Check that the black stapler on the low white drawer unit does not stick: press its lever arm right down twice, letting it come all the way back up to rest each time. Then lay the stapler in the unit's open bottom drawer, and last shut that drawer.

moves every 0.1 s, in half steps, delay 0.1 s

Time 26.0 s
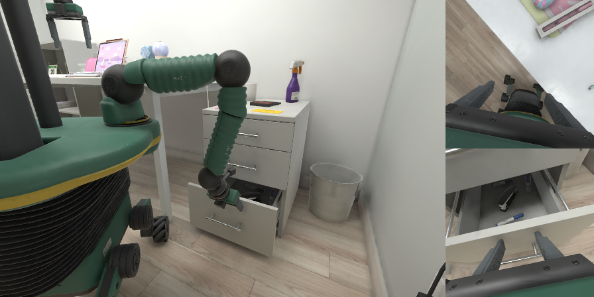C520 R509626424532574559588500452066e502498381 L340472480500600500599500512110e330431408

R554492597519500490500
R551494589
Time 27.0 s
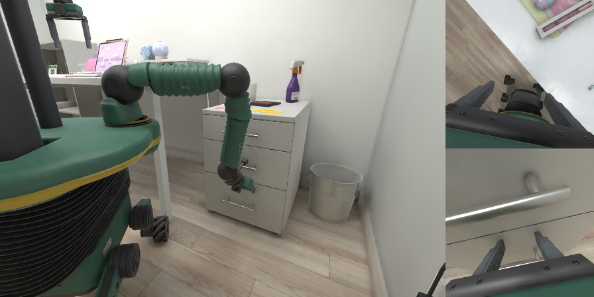C520 R524625452535567565588500452066e503502393 L340472480500600500599500512110e330431408

R472476451500500498540
R460468428500500500540e493474445
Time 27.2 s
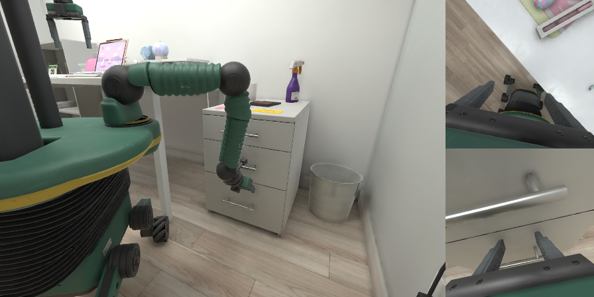C520 R522623447536567565588500452066e503500391 L340472480500600500599500512110e330431408

R457466422502500500540e489474437
R460466428502500500540
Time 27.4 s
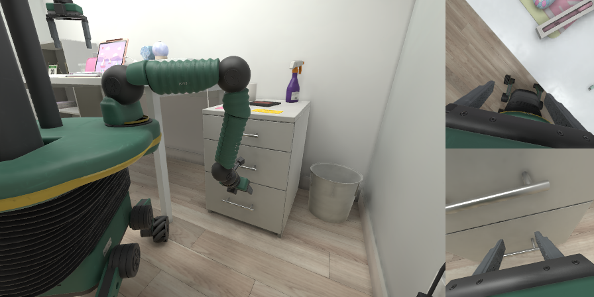C520 R517620439536567565588500452070e502497384 L340472480500600500599500512110e330431408

R465472441500498500540
R479482466
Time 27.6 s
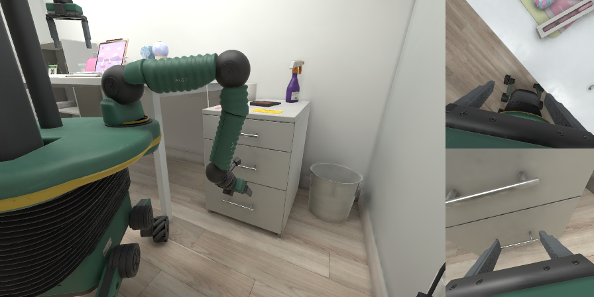C520 R514617433535567565588500452099e501494380 L340472480500600500599500512110e330431408

hold
hold
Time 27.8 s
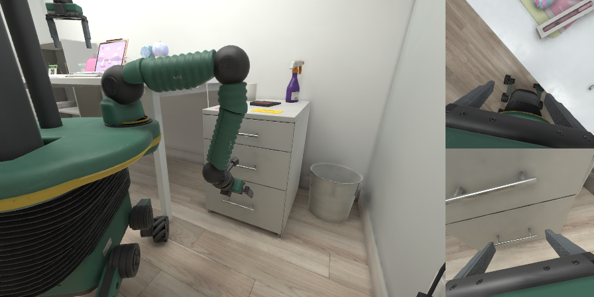C520 R513616431535567565588500453110e501493379 L340472480500600500599500512110e330431408

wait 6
R498498498
hold
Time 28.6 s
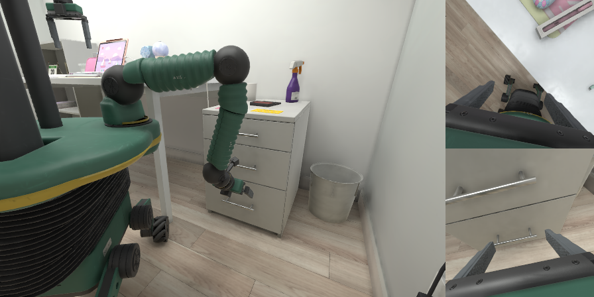C520 R513616431535567565588500453110e501494379 L340472480500600500599500512110e330431408

hold
R500498500
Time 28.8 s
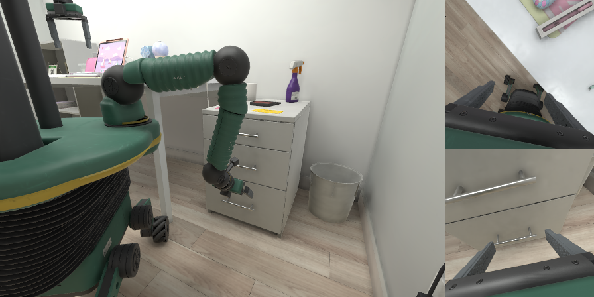C520 R513617431535567565588500453110e501494379 L340472480500600500599500512110e330431408

hold
hold
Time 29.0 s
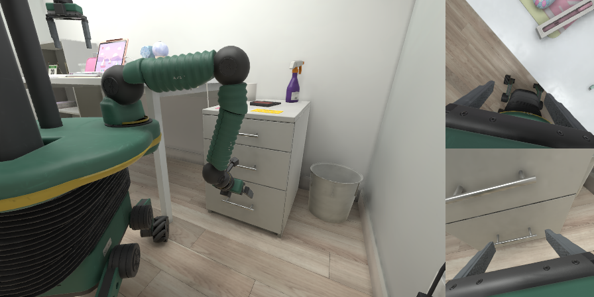C520 R513617431535567565588500453110e501494379 L340472480500600500599500512110e330431408

hold
hold
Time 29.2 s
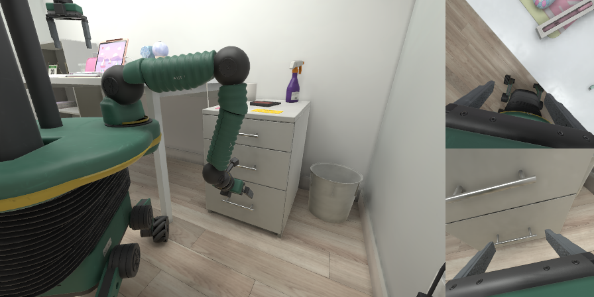C520 R513617431535567565588500453110e501494379 L340472480500600500599500512110e330431408

hold
hold
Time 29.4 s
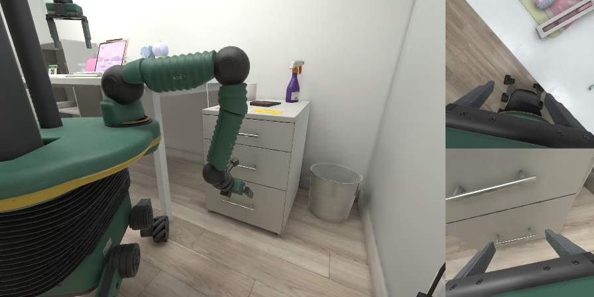C520 R513617431535567565588500453110e501494379 L340472480500600500599500512110e330431408

done
